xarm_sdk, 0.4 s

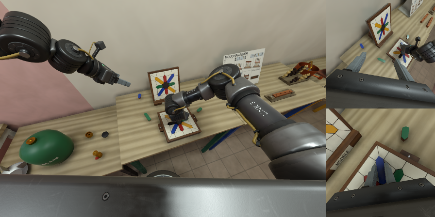R 561 -125 845, 57 -27 -78, -44 -90 -1, 22. L 535 203 1155, 47 -43 -77, -67 -74 0, 80. Base. Head 1 53. Camera 124 1 1486, 60 1 -80, 2 -100 0
right.set_servo_cartesian([560.9, -124.5, 845.5, -179.5, -38.9, -26.6])
right.set_gripper_position(167)
left.set_servo_cartesian([535.1, 202.6, 1155.4, 179.7, -40.0, -42.1])
left.set_gripper_position(617)
base.move(0.0, 0.0, 0.0)
head.move(1.0, 53.5)

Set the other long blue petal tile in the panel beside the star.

right.set_servo_cartesian([561.0, -124.5, 842.2, -179.8, -38.5, -26.4])
right.set_gripper_position(244)
base.move(0.1, 0.0, 0.0)
